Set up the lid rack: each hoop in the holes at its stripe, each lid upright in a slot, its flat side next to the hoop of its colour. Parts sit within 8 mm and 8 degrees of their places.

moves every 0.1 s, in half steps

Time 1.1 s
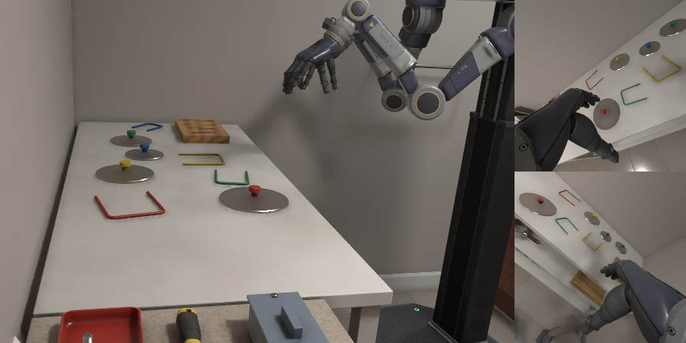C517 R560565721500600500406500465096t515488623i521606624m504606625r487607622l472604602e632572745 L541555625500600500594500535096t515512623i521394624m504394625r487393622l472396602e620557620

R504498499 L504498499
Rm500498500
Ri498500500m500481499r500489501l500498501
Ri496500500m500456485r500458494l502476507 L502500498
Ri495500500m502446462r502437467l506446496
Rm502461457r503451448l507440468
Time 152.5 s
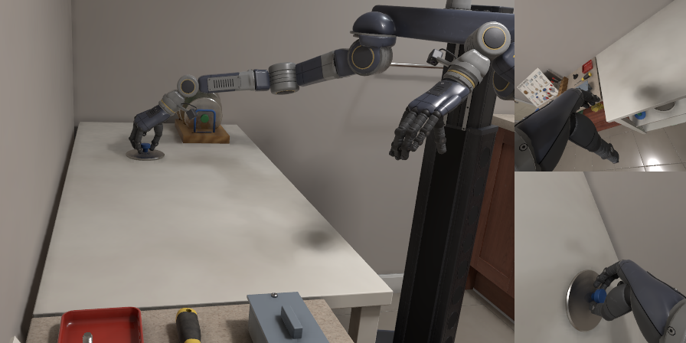C517 R424616672480594528419500441025t515522625i524563626m506562626r490540567l478540559e529558691 L587564513500600500589500546096t515512623i521394624m504394625r487393622l472396602e677550503

Rm500500499
Ri499492499
Rt500504499
Ri499492499
Ri499491499
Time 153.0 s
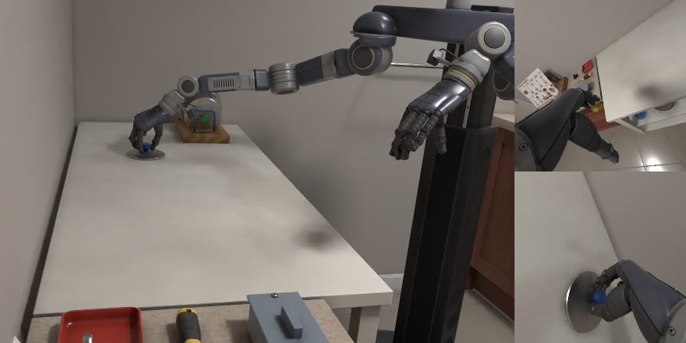C517 R424616672479594528419499441025t515520625i524559627m506561625r490540567l478540559e529558692 L588564513500600500589500546096t515512623i521394624m504394625r487393622l472396602e677550503

Rt500509499i499495498m500499500r500500499
Rt501517497i498493497m500496499r500500497l501500498
Rt502524494i498490495m500493497
R502500502t502524494m500493497r500500497l501500497
R502488502i498490496r500500497
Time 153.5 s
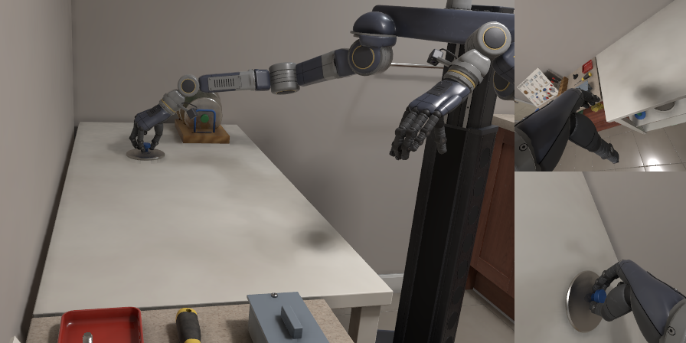C517 R424616672480594527419499441018t515524625i524553625m507561625r490540564l479540557e529558692 L588564514500600500589500546096t515512623i521394624m504394625r487393622l472396602e677550503

R502472502i498494498m499490496r500500497l500500498
R502450502t500516496i499496499m499491496r500500497l500500498e494470511
R502436500t500513497i499497499m499491496r500500497l500500498
R504436499l500501498
R504448499t500516496i499495498m499490496r500501497l500501498
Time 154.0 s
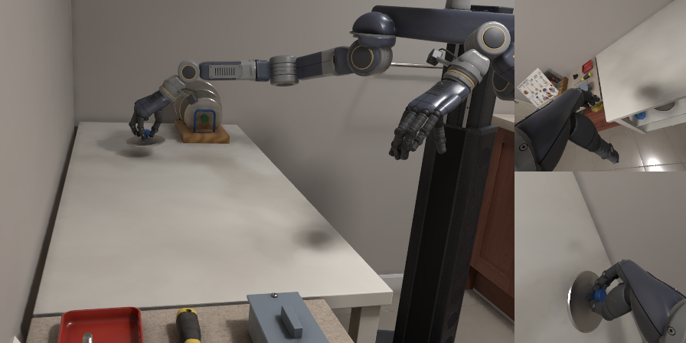C517 R424604672480594528419500441017t516525624i523554625m506562625r490540559l479540554e529551695 L587564514500600500589500546096t515512623i521394624m504394625r487393622l472396602e677550503

R502470500t500518495i499494498m500489495l500501498
Rl500501498
Rr500501499
Rt500518495m499488495
R506496501500498500500
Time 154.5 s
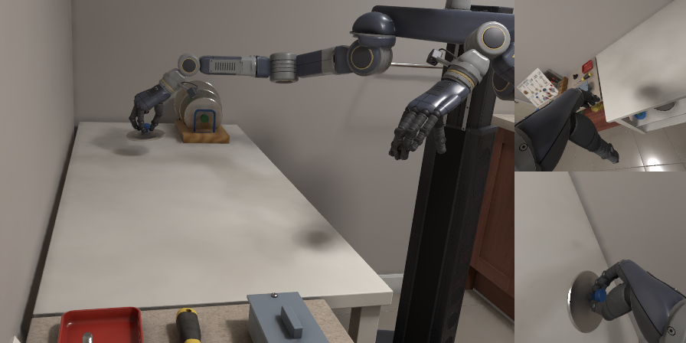C517 R424600672480594528419500441017t515526624i524554625m507562625r490541557l478542551e529550695 L587564514500600500589500546096t515512623i521394624m504394625r487393622l472396602e677550503

R524488509505494495500r499501499
R547480521510488488500
R568474536515480481500e523474534
R580470543517472474500e523464534
R578472546521468471500
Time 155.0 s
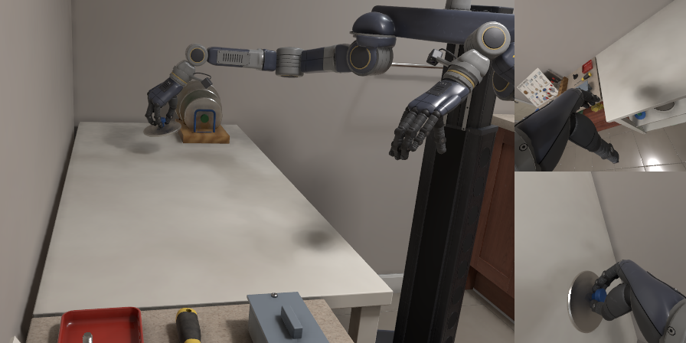C517 R437596680488593535430517431017t515526624i524554625m506562625r490542556l478542551e534545702 L587564514500600500589500546096t515512623i521394624m504394625r487393622l472396602e677550503

R570478543522466469500
R561482541524466467500
R552486539524466467500
R546490536524466469500
R542490537524466469500i499495498m499487494r500501500e485468487
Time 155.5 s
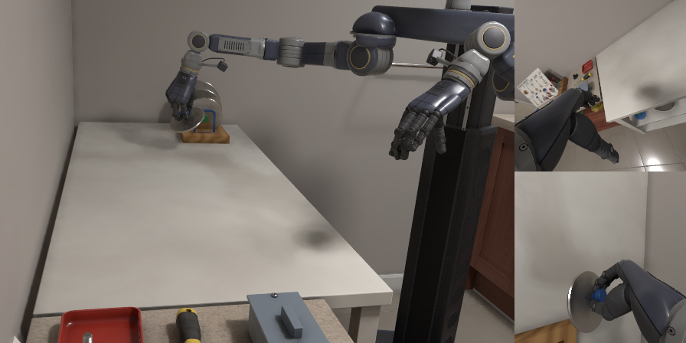C517 R453592691500584554465550421017t515526624i524554625m506562625r490542556l478542551e534537703 L587564514500600500589500546096t515512623i521394624m504394625r487393622l472396602e677550503

R540492537524466469500
R537494533522466469500
R537496533522466469500
R535496534524468469500
R535496534524468469500
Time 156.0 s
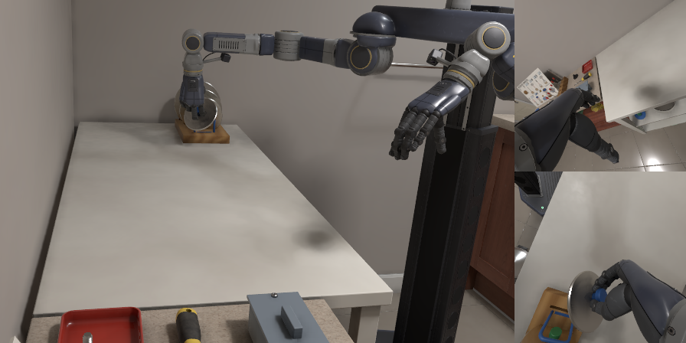C517 R463590702502570572508571430016t515526624i524553625m505562625r490543556l478542551e530532700 L587564514500600500589500546096t515512623i521394624m504394625r487393622l472396602e677550503

R537496533524466469500
R536496536524466469500
R536496536522466469500t499517495i499497499m500486493e497488496
R533498534522468469500
R531500533525468471500
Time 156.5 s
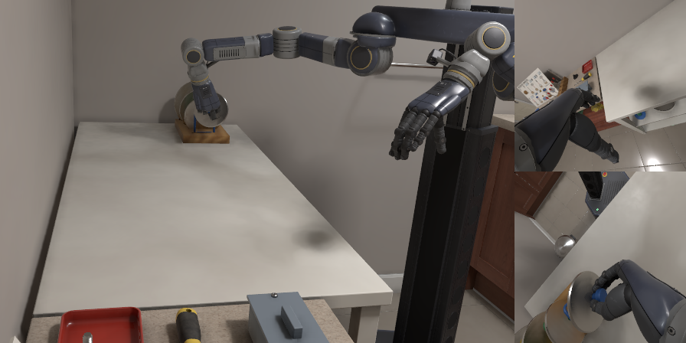C517 R472589712495552585550575457016t515526624i524553625m505562625r490543556l478542551e530530699 L587564514500600500589500546096t515512623i521394624m504394625r487393622l472396602e677550503

R524502530523466471500
R520504531522466469500
R510510529524468469500
R499514525525468471500
R486518521521470471500
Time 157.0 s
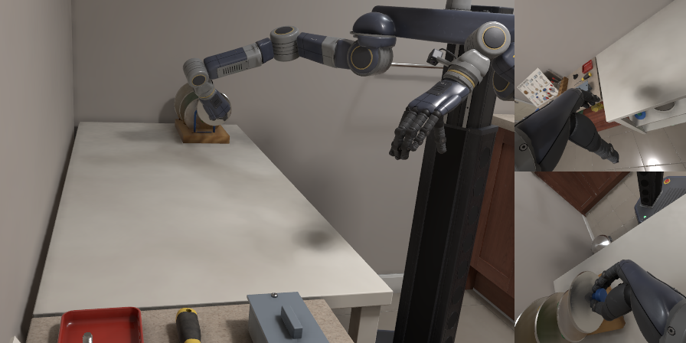C517 R475591721479536591578562494016t515526624i524553625m505562625r490543556l478542551e528531697 L587564514500600500589500546096t515512623i521394624m504394625r487393622l472396602e677550503

R479520516518472476500
R480520520513480483500e479516474
R483520528508490490500
R487516529504496497500
R495512525
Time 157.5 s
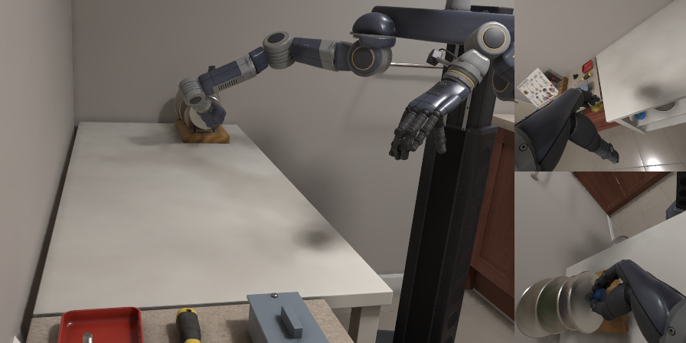C517 R468597727469530590586549513016t515526624i524553625m505562625r490543556l478542551e524536692 L587564514500600500589500546096t515512623i521394624m504394625r487393622l472396602e677550503

R499504515
R503500506t498517495m501486492
hold
hold
Rt501517496i499498499m499487494
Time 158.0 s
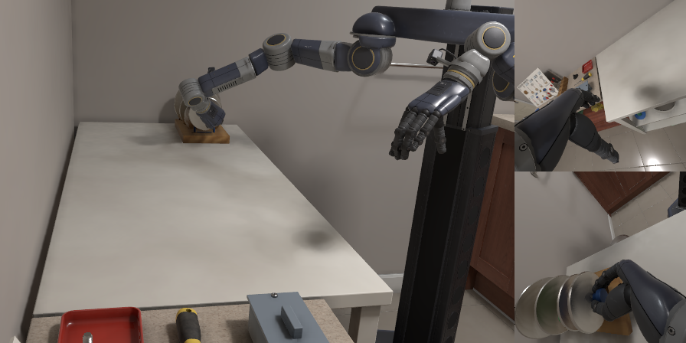C517 R468598729469530590586550513017t512526624i524553625m507563624r490543556l478542551e524537692 L587564514500600500589500546096t515512623i521394624m504394625r487393622l472396602e677550503

hold
hold
R502498500m498485493
R502502502
R502504502498502498500
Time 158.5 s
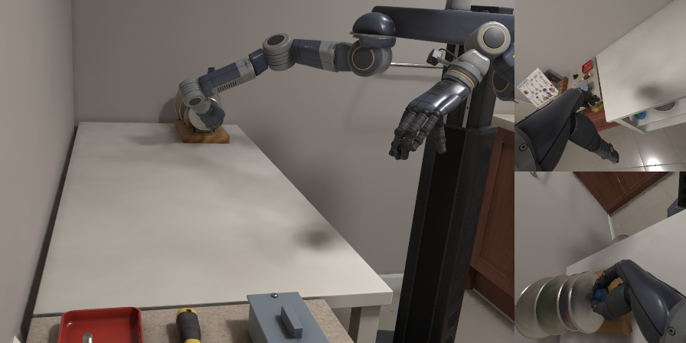C517 R468598730469530590586550513017t513526624i523553625m506563624r490543556l478542551e524538692 L587564514500600500589500546096t515512623i521394624m504394625r487393622l472396602e677550503

R503504504t503517495
R502504502498502500500
R504504501
R504506499
R502508500
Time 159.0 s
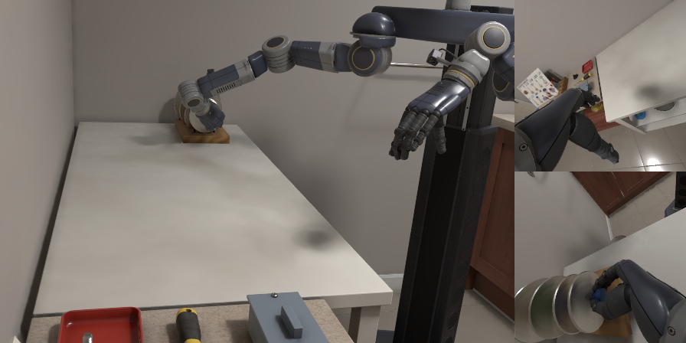C517 R468601730471531590586549511017t514527624i524554625m505563624r490543556l478542551e524539691 L587564514500600500589500546096t515512623i521394624m504394625r487393622l472396602e677550503

R502508500
R504508499
R504506499
R504506499
R502508502
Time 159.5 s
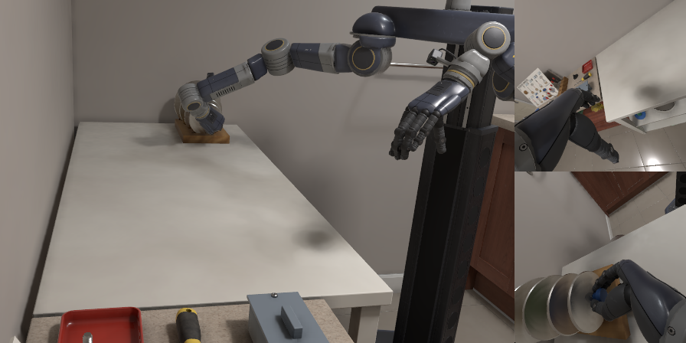C517 R468603730471531590586549511017t514527624i524554625m505563624r490543556l478542551e524541690 L587564514500600500589500546096t515512623i521394624m504394625r487393622l472396602e677550503

R502508502
R504506499
R504506499t500516496
R504506499
hold
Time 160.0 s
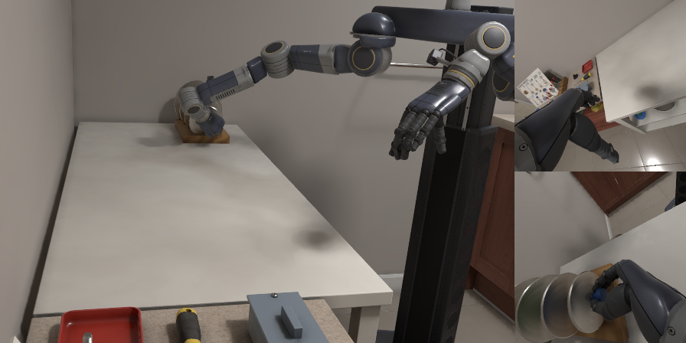C517 R468606730471531590586549511017t514527624i524554625m505563624r490543556l478542551e523543690 L587564514500600500589500546096t515512623i521394624m504394625r487393622l472396602e677550503

R502498500
hold
hold
Rt500508499i500498500m500492497
Rt501500500i500501500m500499500
Rt500499500i500502500m500501500
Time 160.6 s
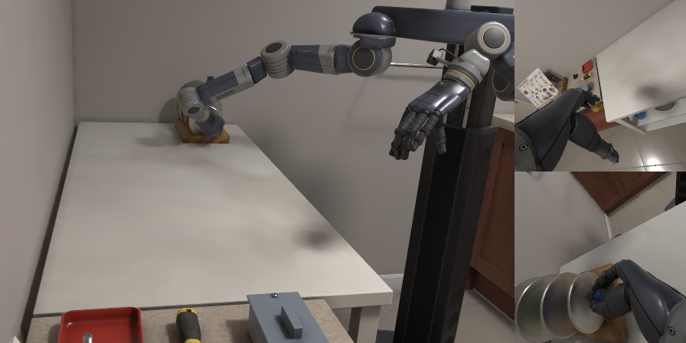C517 R468606730471531590586549511019t514525624i524554625m505563625r490543556l478542551e523543690 L587564514500600500589500546096t515512623i521394624m504394625r487393622l472396602e677550503

Rt500498500i500503500m500503500
Rt500497500i500504500m500504500
Rt500493500i500512500m500508500r500499502l500499501
Ri500516500r500498504l500499503
Rt501497500i500513500m501505500r500499503
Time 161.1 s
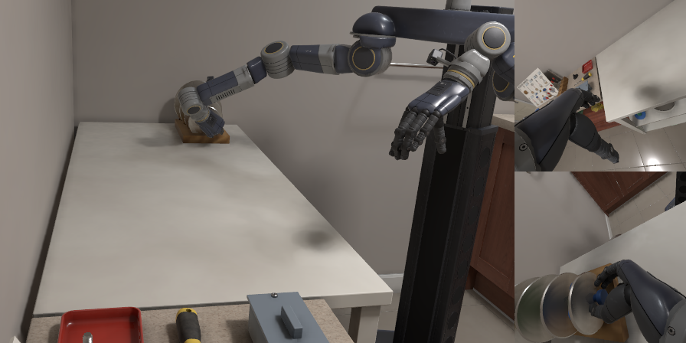C517 R468606730471531590586549511037t514518624i524569625m505572625r490541559l478541553e523543690 L587564514500600500589500546096t515512623i521394624m504394625r487393622l472396602e677550503

Rt501501500r500499506l501499506
hold
R504498491r500499505
R508498476t500501500r500500502
R511490465r500500502l500500501
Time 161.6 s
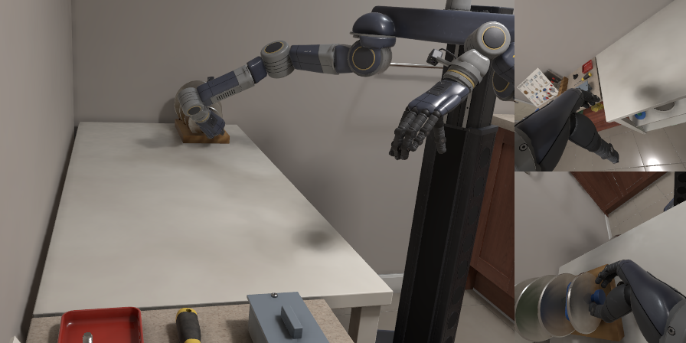C517 R469606727471531590586549511038t515520624i524573625m506573625r490540565l479540558e523543690 L587564514500600500589500546096t515512623i521394624m504394625r487393622l472396602e677550503

R515476460
R512458469e499466504
R507442484l501499501
R505438495
R506446497
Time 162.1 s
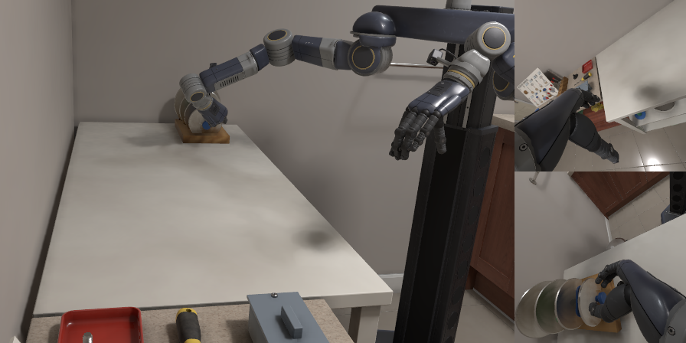C517 R471593721470531590586550511038t515520624i524573625m506573625r490540566l479539560e524534692 L588564514500600500589500546096t515512623i521394624m504394625r487393622l472396602e677550503

R502462500
hold
R502496500
hold
hold
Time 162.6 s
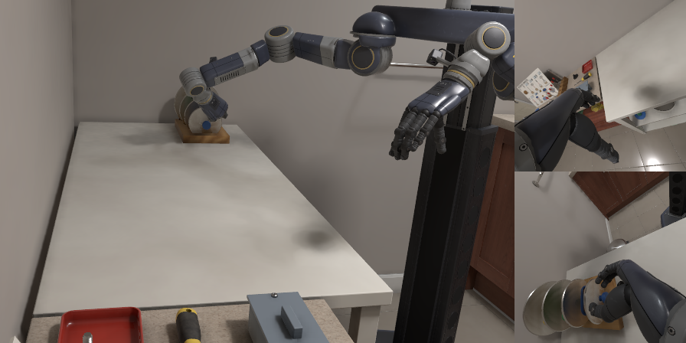C517 R470590721471531590586549511038t515520624i524573625m506573625r490540566l479539560e525531693 L587564514500600500589500546096t515512623i521394624m504394625r487393622l472396602e677550503

R507484482t500491500i500509500m500509500
R511468463t500488500i500512500m500512500
R514458448
R515454442i500505500e493466485
R514456448e493464483
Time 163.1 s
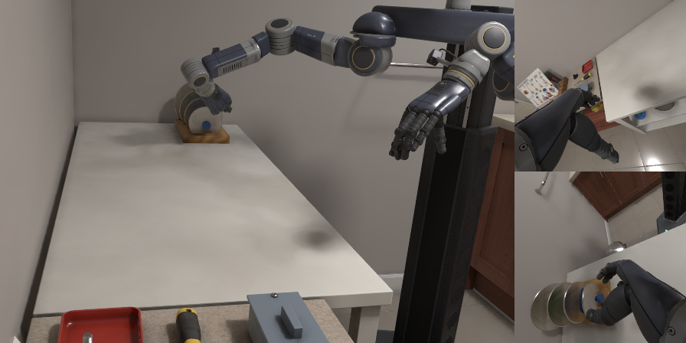C517 R473580709470531590586550511062t515508624i524585625m506585625r490540566l479539560e524526692 L587564514500600500589500546096t515512623i521394624m504394625r487393622l472396602e677550503

R510466459e492468481
R506482478e495476485
Re496494493
R502498500
hold
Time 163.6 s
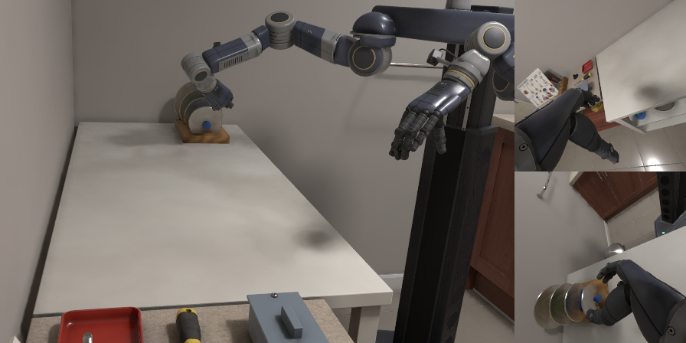C517 R474577705471531590586549511062t515508624i524585625m506585625r490540566l479539560e523521689 L587564514500600500589500546096t515512623i521394624m504394625r487393622l472396602e677550503

hold
hold
hold
hold
hold
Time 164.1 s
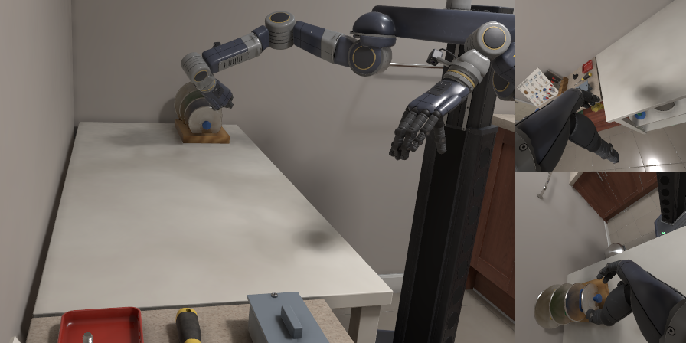C517 R474577705471531590586549511062t515508624i524585625m506585625r490540566l479539560e523521689 L587564514500600500589500546096t515512623i521394624m504394625r487393622l472396602e677550503

hold
hold
hold
hold
hold
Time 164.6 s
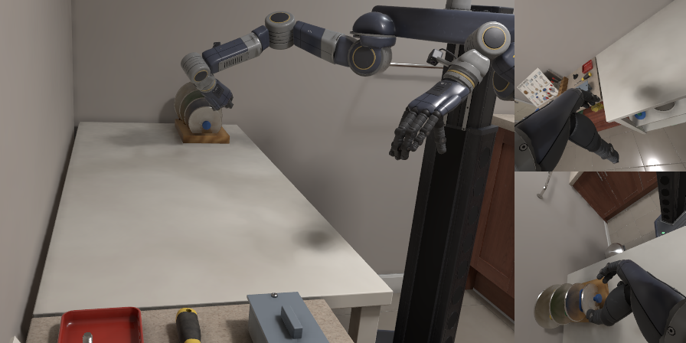C517 R474577705471531590586549511062t515508624i524585625m506585625r490540566l479539560e523521689 L587564514500600500589500546096t515512623i521394624m504394625r487393622l472396602e677550503

done
